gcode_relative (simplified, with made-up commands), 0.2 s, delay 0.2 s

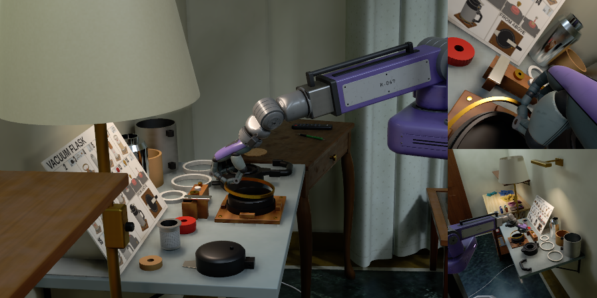R 501 427 71, 1 2 -100, 98 20 2, 0, tips 18 41 104, 20 53 102, 7 32 70, -8 29 64, -17 31 56. Base. Camera -424 1931 694, 50 -82 -28, -86 -52 -4

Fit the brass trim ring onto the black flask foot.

G91 G1 X1.7 Y-5.4 Z-3.9 A-0.5 B0.2 C0.5 S0.0
